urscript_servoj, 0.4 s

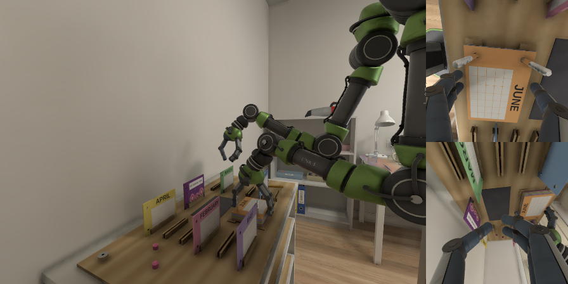R joints -7 16 106 18 -76 -159, 598 -57 186, 0 50 -87, -100 0 0, 15, tips 0 -16 145, 12 16 147, -12 16 147. L joints -24 -8 115 -17 -70 -155, 447 88 47, 0 0 -100, 100 0 0, 117, tips 0 68 146, 12 -66 147, -12 -66 147. Torso joints 644. Base. Camera 242 731 357, 48 -87 -11, -88 -48 -3
servoj([-0.1183, 0.2713, 1.8477, 0.3136, -1.3329, -2.7749]) # right
rq_move(224) # right
set_thumb([0.000, -0.016, 0.145]) # right
set_index([0.012, 0.016, 0.147]) # right
set_middle([-0.012, 0.016, 0.147]) # right
servoj([-0.4254, -0.1412, 2.0028, -0.2898, -1.2258, -2.7068]) # left
rq_move(19) # left
set_thumb([0.000, 0.068, 0.146]) # left
set_index([0.012, -0.066, 0.147]) # left
set_middle([-0.012, -0.066, 0.147]) # left
set_torso([0.644])
set_base([0.000, 0.000, 0.0000])

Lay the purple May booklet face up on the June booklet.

servoj([-0.1345, 0.2617, 1.8591, 0.3018, -1.3304, -2.7609]) # right
set_thumb([0.000, -0.017, 0.145]) # right
servoj([-0.4420, -0.0966, 2.1671, -0.3692, -1.3993, -2.6953]) # left
rq_move(21) # left
set_base([0.000, 0.000, 0.0001])
